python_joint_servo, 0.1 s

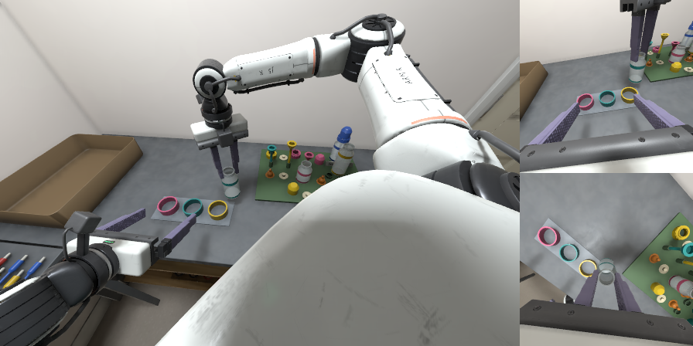R joints 114 52 -116 105 -77 81 -112, 452 -269 153, 0 0 -100, -35 -94 0, 37. L joints 79 35 -99 122 -151 43 -121, 458 -65 132, 48 -66 -57, -81 -59 0, 128. Torso joints 376. Base. Head -47 45. Camera 125 -59 527, 48 -51 -71, -73 -68 0
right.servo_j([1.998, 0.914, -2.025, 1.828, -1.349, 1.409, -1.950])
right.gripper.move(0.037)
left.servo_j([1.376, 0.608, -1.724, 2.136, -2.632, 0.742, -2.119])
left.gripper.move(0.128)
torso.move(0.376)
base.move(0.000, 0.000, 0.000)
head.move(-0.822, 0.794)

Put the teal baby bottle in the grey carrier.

right.servo_j([1.962, 0.763, -2.000, 1.729, -1.315, 1.380, -1.967])
right.gripper.move(0.032)
left.servo_j([1.376, 0.609, -1.724, 2.136, -2.631, 0.739, -2.120])
head.move(-0.820, 0.793)
